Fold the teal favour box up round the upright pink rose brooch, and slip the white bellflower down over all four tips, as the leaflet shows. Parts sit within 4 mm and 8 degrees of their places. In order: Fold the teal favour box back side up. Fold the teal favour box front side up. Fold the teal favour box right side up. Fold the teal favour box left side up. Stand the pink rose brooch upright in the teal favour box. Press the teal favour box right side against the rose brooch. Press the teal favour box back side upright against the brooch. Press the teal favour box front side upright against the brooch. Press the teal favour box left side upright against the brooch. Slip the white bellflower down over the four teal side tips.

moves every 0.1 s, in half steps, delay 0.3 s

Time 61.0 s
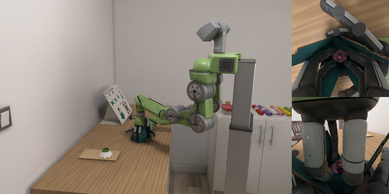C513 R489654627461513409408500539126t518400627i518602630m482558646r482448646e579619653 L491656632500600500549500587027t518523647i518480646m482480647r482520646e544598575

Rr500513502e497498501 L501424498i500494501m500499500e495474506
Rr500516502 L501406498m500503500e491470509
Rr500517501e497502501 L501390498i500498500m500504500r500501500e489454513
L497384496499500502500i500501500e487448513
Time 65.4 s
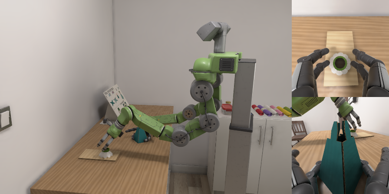C513 R489654627461513409408501539126t518400627i518602630m482547646r482461647e578618653 L438645574440579512518500598060t518539647i518463647m482462647r482538647e547622552

L503508499
L502504501
hold
hold
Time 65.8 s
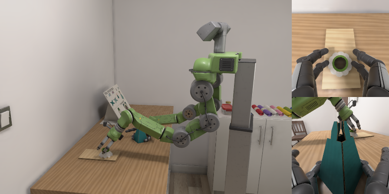C513 R489654627461513409408501539126t518400627i518602630m482547646r482461647e578618653 L438649574440579511519500598061t518539647i518461647m482461647r482538647e548623552

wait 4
L502500501
hold
hold
hold
Lt500494500i500506500m500506500r500494500
Lt500489500i500511500m500511500r500489500
Lt500488500i500512500m500512500r500488500
Lt500498499i500503499m500503499r500497499
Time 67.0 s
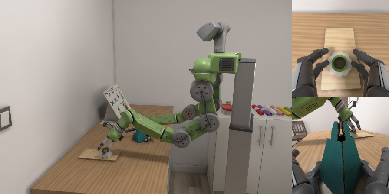C513 R489654627461513409408501539126t518400627i518602630m482547646r482461647e578618653 L438649574439579512519500598062t518539647i518461647m482461647r482538647e548623552

Lt500494498i500509498m500509498r500491498
Lt500490497i500514496m500514496r500485496
Lt500488497i500517495m500518495r500482495
Li500511497
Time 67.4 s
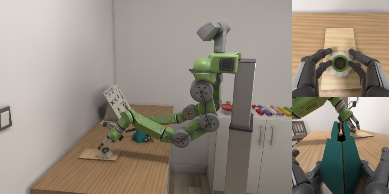C513 R489654627461513409408501539126t518400627i518602630m482547646r482461647e578618653 L438649574439579512518500598040t518528647i518472647m482471647r482529647e548623552

Lm500516496
Lt500507504i500489505m500503501r500498501
Lt500508504m500504501
Lr500497501
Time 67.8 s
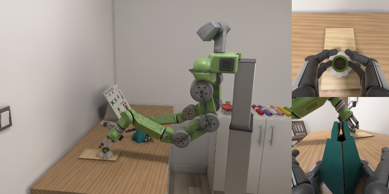C513 R489654627461513409408501539126t518400627i518602630m482547646r482461647e578618653 L438649574439579512518500598015t518518643i518487642m482473646r482527646e548623552

Lt500502500i500496501m500506500r500495500
Lm500506499r500494499
Lm500507499r500493499
L503486499
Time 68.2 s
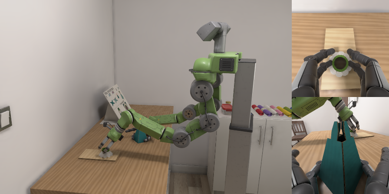C513 R489654627461513409408501539126t518400627i518602630m482547646r482461647e578618653 L438649574439579511518500598031t518524647i518477647m482472647r482528647e548623552

Re497498501 L503466499m500508498r500492498e487498503
L500436500
Re499508502 L500408500m500509497r500491497
L504394504
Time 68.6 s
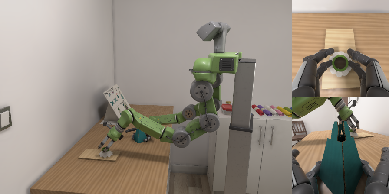C513 R489654627461513409408501539126t518400627i518602630m482547646r482462647e578618653 L439647574440579511518500598033t518525646i518476647m482472648r482528648e548623552

L512396513m500510497r500490497
L525412530500508500500
L542436550498522499500m500511497r500489497
L558462567498532499500
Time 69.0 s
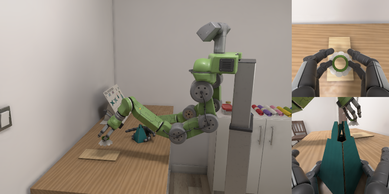C513 R489654627461513409408501539126t518400627i518602630m482547646r482462647e579619653 L439628575439578512518500598033t518525646i518476647m482473647r482527647e543618553

L569482581501538498500m500512497r500488497
L576492589501538498500
L579496593501538498500r500487497
L581496594501540498500m500513497
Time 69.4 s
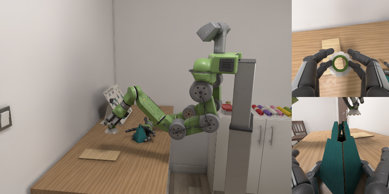C513 R489654627461513409408501539126t518400627i518602630m482547646r482462647e579619653 L449617586442579521535501594033t518525646i518476647m482473647r482527647e544613555

L581496594501540498500r500486497
L581496594501540498500m500514496
L581496594501540498500r500486497
L578496590500540500500m500515496r500485497
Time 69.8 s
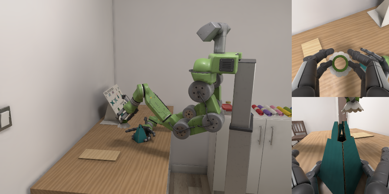C513 R489654627461513409408501539126t518400627i518602630m482547646r482462647e578619653 L465615607450579536559501580033t518525646i518476647m482473647r482527647e551613557

L576498589501540498500r500485496
L561508571503532499500m500516496r500484496
L537524543503518499500
L518528518
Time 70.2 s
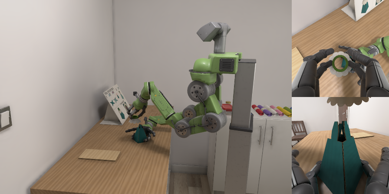C513 R489654627461513409408501539126t518400627i518602630m482547646r482462647e578619653 L482615626462579548580501561033t518525646i518476647m482473647r482527647e554612559

L508520506m500517495r500483495
L504508502
Lm500518495r500482495
hold
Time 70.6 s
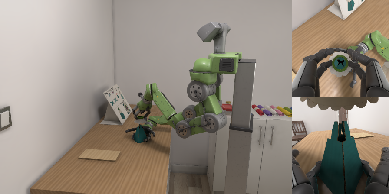C513 R489654627461513409408501539126t518400627i518602630m482547646r482462647e578619653 L489619635468579553586500551033t518525646i518476647m482473647r482527647e556614560

hold
L501516498m500519494r500481494
L501532498
L501538498m500520494
L503536499r500480494
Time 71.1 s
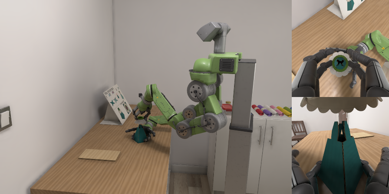C513 R489654627461513409408501539126t518400627i518602630m482547646r482462647e578619653 L489620635468579553586500551033t518525646i518476647m482473647r482527647e556614560

L503532499
L503528499m500521494
L500522500r500480493
L500518500m500522493r500479493
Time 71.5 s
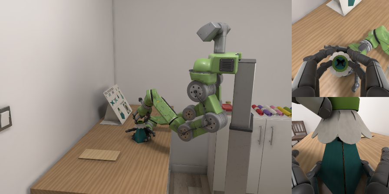C513 R489654627461513409408501539126t518400627i518602630m482547646r482462647e578619653 L489628635468579553586500551033t518525646i518476647m482473647r482526647e558617558

L501514498
L503510499r500479493
L503504499m500523493
Lr500478493
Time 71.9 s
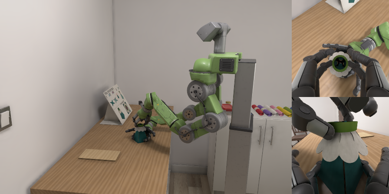C513 R489654627461513409408501539126t518400627i518602630m482547646r482462647e578619653 L489633635468579553586500551033t518525646i518476647m482473647r482526647e560619557

hold
Lm500524492r500478492
Rm500510500r500490500 Lr500477492
Rm500507501r500485500
Rm500515498r500483499 Lm500525492
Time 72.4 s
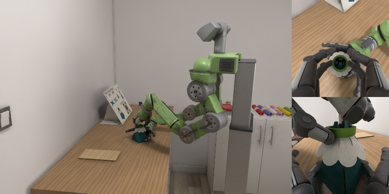C513 R489654627461513409408501539126t518400627i518602630m482547646r482462647e578619653 L489634635468579553586500551033t518525646i518476647m482473647r482526647e560620556

Rm500518496r500482498
Rm500518496r500482497 Lr500476492
Rm500514496r500482496 Lm500526491
Rm500510498r500485496
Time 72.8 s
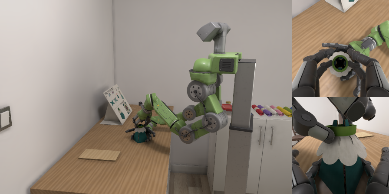C513 R489654627461513409408501539126t518400627i518602630m482558645r482447646e578619653 L489634635468579553586500551033t518525646i518476647m482473647r482526647e560620556

Rm500508498r500488496
Rm500506499r500491497 Lm500527491r500475491
Rm500506498r500493498
Rm500506498r500494499
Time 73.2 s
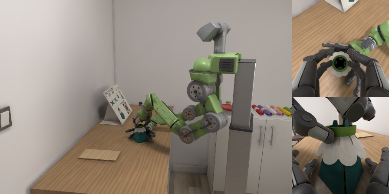C513 R489654627461513409408501539126t518400627i518602630m482577641r482427642e578619653 L489634635468579553586500551033t518525646i518476647m482473647r482526647e560620556

Rm500506498r500495499 Lm500527490
Rm500505498r500495498 Lm500528490r500474491
R502500501m500505498r500494497 Lt500503500i500496500m500525491r500477492
R505500512m500505498r500494498 Lt500509500i500491499m500519492r500483493
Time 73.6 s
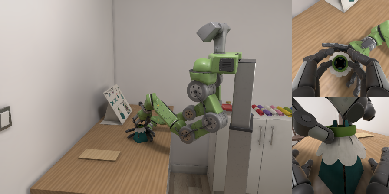C513 R489654627461513409408501539126t518400627i518602630m482585639r482416640e578619653 L489634635468579553586500551033t518525646i518476647m482474647r482526647e560620556

R509498522m500505498r500495498 Lt500514500i500486499m500512494r500490495
R512498530m500505498r500496498 Lt500512500i500487500m500508496r500494496
R515496537m500505497r500495497 Lm500505497r500495497
R520496546m500505497r500495497 Li500496500m500503498r500497498
R523494556m500505496r500496497 Lm500500499r500499499
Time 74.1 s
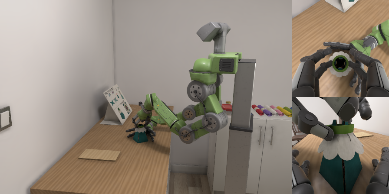C513 R490654629461513409408500539126t518400627i518602630m482591636r482409637e578619654 L489634635468579553586500551049t518533647i518468646m482474646r482527646e560620556

R527494563r500496497 Lm500498500r500501500
R530494566 Lm500496501r500503501
R530492569r500498499 Lm500495501r500505501
R530492564m500501500r500498499 Lm500492502r500507502
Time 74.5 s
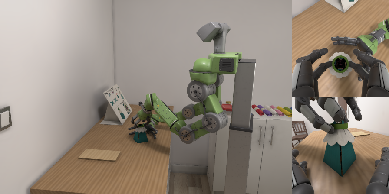C513 R494654640461513409408500539126t518400627i518602630m482598633r482404634e579618658 L489634635468579553586500551064t518540647i518460647m482473644r482529644e560620556

R518496540 Lm500491501r500508501
R507498513 Lm500493501r500506501
hold
hold
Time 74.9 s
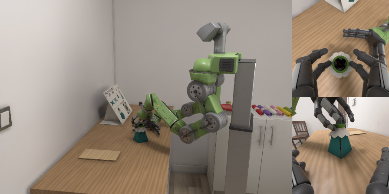C513 R500652654461513409408500539126t518400627i518602630m482600631r482401631e579616665 L489634635468579553586500551064t518540647i518460646m482467645r482534646e560620556

Lr500501500
hold
R503492504505500498500 L502490496
R506480510514500494500 L504470493
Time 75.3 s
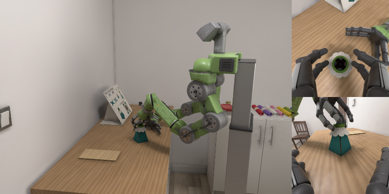C513 R501652656461513409408500539126t518400627i518602630m482600631r482400631e578615666 L489634635468579553586500551064t518540647i518460646m482461646r482539646e560620556

R509470513521500493500 L509456487
R509466513524498492500 L513450479
R507468513523498489500 L518446469
R506470514521500490500 L526442457502502501500
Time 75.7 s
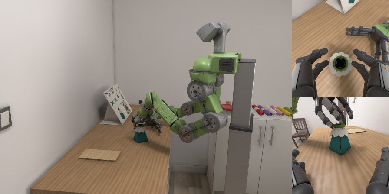C513 R501650658462520410408501539126t518400627i518602630m482600631r482400631e580614665 L490630634468579553586500551064t518540647i518460646m482461646r482540646e560619556

R507474513520500492500 L529440450504502502500
R506476510519498494500 L532442449504500502500
R504480506513498496500 L525454459e511492487
R503488504509500496500 L513476478500500500500e498502499
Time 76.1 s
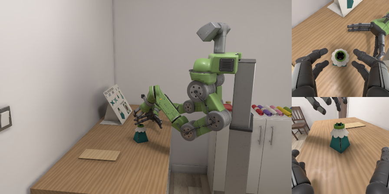C513 R503644661464537415408500539126t518400627i518602630m482600631r482400631e582610663 L494618627468578554586500551064t518540647i518460646m482461646r482540646e562615554

R501494503e501498498 L504492491e494506504
Re497492501
hold
hold
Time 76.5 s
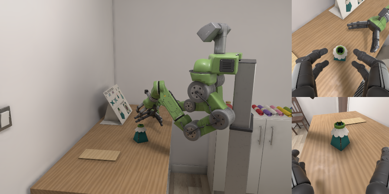C513 R503641663466546418408500539126t518400627i518602630m482600631r482400631e582608663 L498610620467577555586500551064t518540647i518460646m482461646r482540646e565614551

R504500497
hold
hold
hold
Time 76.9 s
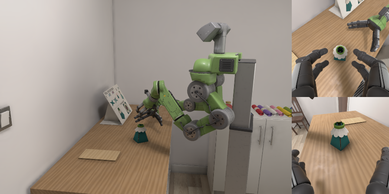C513 R503641663466546418408500539126t518400627i518602630m482600631r482400631e582607663 L498610620467577555586500551064t518540647i518460646m482461646r482540646e565614551

hold
hold
hold
hold
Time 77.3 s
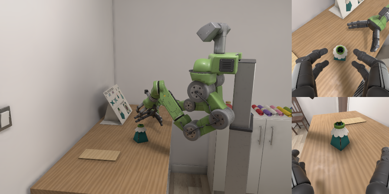C513 R503641663466546418408500539126t518400627i518602630m482600631r482400631e582607663 L498610620467577555586500551064t518540647i518460646m482461646r482540646e565614551

hold
hold
hold
hold
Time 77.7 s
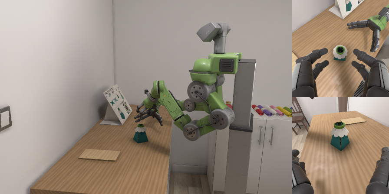C513 R503641663466546418408500539126t518400627i518602630m482600631r482400631e582607663 L498610620467577555586500551064t518540647i518460646m482461646r482540646e565614551

done
